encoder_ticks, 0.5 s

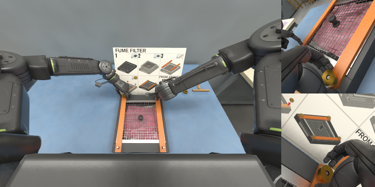R joints 111 26 -137 126 43 -63 123, 452 -102 64, -2 0 -100, 100 -8 -2, 41, tips 12 12 104, 20 65 106, 5 66 106, -8 34 51, -18 33 47. L joints 97 39 -121 96 133 -51 -82, 452 109 62, 0 2 -100, 40 91 2, 39, tips 13 -13 105, 20 -64 105, 5 -66 105, -8 -34 51, -18 -33 46. Torso joints 745. Base. Head 0 55. Camera 126 2 554, 57 0 -82, 0 -100 0
3309,2345,489,3483,2537,1334,3443,41,12,12,104,20,65,106,5,66,106,-8,34,51,-18,33,47,3152,2490,674,3137,3567,1467,1119,39,13,-13,105,20,-64,105,5,-66,105,-8,-34,51,-18,-33,46,745,0,0,2048,2049,2674

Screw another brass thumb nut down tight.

3278,2534,512,3456,2496,1667,2861,40,13,13,104,20,65,105,5,67,106,-8,34,54,-17,33,49,3326,2501,440,3342,3243,1890,1866,39,13,-13,105,20,-64,105,5,-66,105,-8,-34,55,-17,-33,49,744,0,0,2048,2048,2674
